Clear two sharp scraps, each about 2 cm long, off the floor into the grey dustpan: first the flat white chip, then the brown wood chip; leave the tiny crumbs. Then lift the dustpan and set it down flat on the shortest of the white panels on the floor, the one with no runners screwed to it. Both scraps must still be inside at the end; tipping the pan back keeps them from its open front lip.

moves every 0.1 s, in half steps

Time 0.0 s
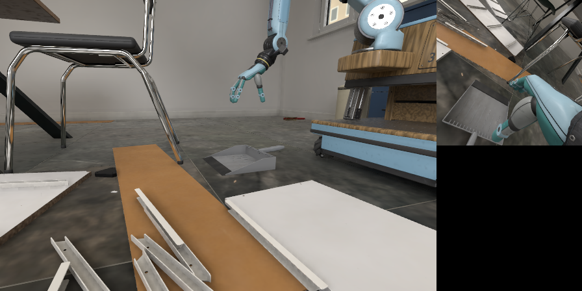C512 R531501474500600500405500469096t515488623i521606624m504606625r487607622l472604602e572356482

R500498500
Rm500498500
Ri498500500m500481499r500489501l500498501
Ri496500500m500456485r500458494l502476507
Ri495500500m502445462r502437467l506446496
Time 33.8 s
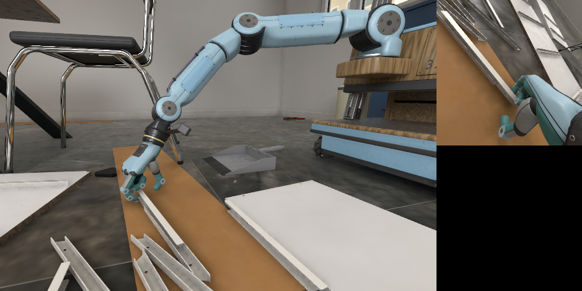C512 R453564392507599508437510423033t515513610i515580610m506543574r490540566l478539560e525449452

R488498507
R488498507
R488498509
R488498507
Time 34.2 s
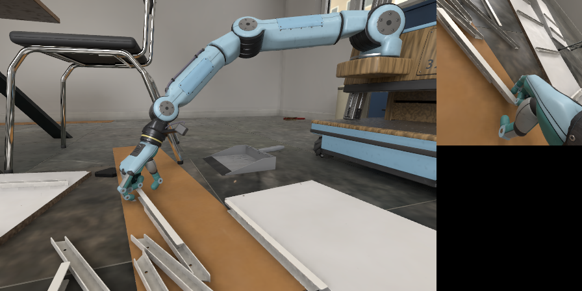C512 R451564393507599508437510423033t515513610i515580610m506543574r490540566l478539560e525451454

R488498507
hold
R497498503i499500500
hold
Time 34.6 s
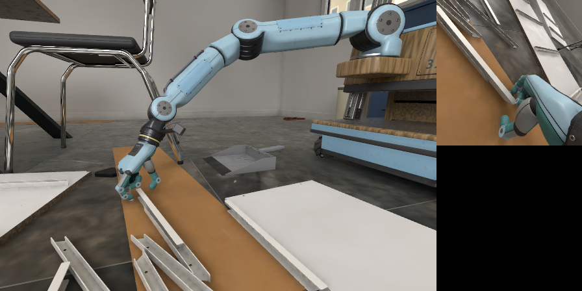C512 R450564394507599508437510423033t515513610i515580610m506543574r490540566l478539560e525453454

hold
hold
R499498503
R496498506
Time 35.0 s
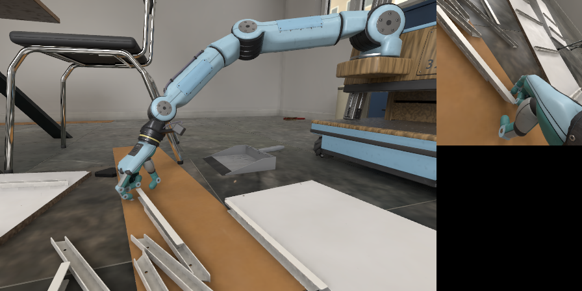C512 R449564394507599508437510423033t515513610i515580610m506543574r490540566l478539560e525453454

R493498509i499501501
R490498514
R489498517
R491500521
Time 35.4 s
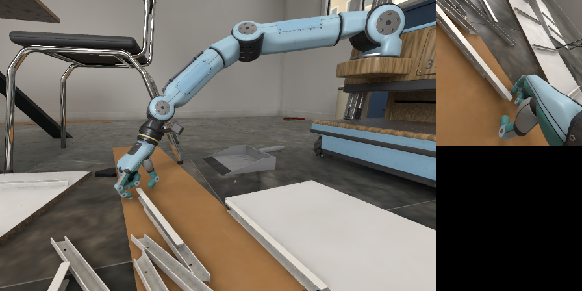C512 R448564396507599508437510423034t515513610i515581611m506543574r490540566l478539560e525454455

R493500522
R494500524
R495500526
R497500525i499500500
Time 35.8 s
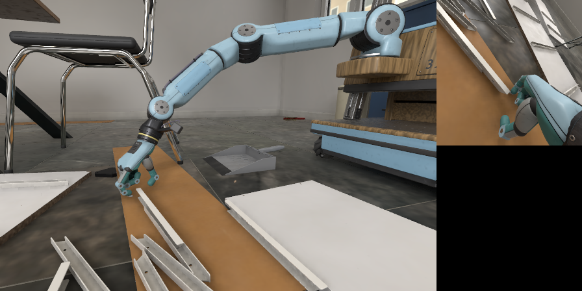C512 R447564400507599508437510423034t515513610i515581611m506543574r490540566l478539560e526455458

R498500524
R500500522
R499498520i500500501
R499498515
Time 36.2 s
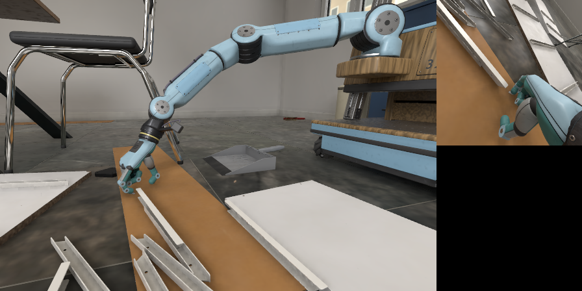C512 R447564404507599508437510423033t515513610i515580610m506543574r490540566l478539560e526454461

hold
R501496502
R500490500
R500484500
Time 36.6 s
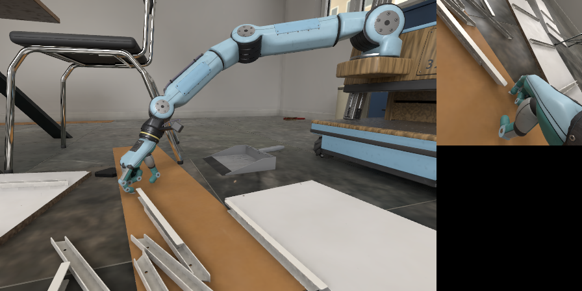C512 R447563404507599508437510423033t515513610i515580611m506543574r490540566l478539560e526454461

R500474500
R502468499i500500499
R500474500
hold
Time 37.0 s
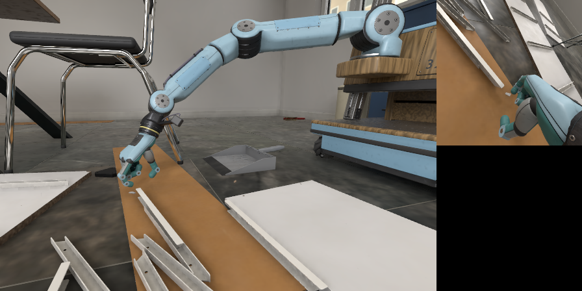C512 R446559404507599508437510423033t515513610i515580610m506543574r490540566l478539560e526450462

hold
hold
R495496493499494503500t501503497i501497497
R489494489495488504500t501507497i501493498
R485494484493482505500t501509497i501490498
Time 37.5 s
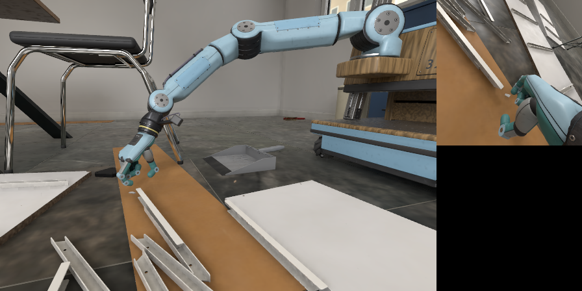C512 R446559403506600507440509421029t516516607i516577608m506543574r490540566l478539560e526451462

R484494485491480505500t501511499i501490500
R483494483491478505500t501510500i501495500
R482494486491478505500i501495500
R484494485491480505500t500497500i501498499
